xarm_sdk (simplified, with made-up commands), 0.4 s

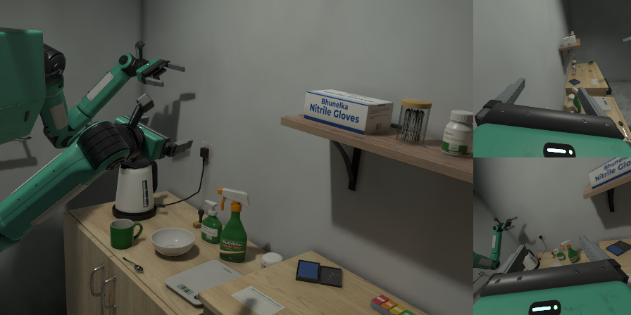R 629 -107 516, 18 98 -7, 94 -19 -28, 110. L 385 556 547, 94 -33 -7, -33 -86 -39, 110. Camera 1009 -1068 779, -21 93 -29, 97 24 7
right.set_servo_cartesian([629.2, -106.7, 516.3, -104.7, -73.5, 3.9])
right.set_gripper_position(850)
left.set_servo_cartesian([384.7, 556.1, 547.4, -100.4, -66.7, -99.8])
left.set_gripper_position(850)

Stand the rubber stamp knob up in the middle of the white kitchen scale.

right.set_servo_cartesian([629.8, -106.7, 555.7, -104.5, -73.6, 3.7])
left.set_servo_cartesian([385.1, 556.7, 587.3, -100.2, -66.7, -99.9])
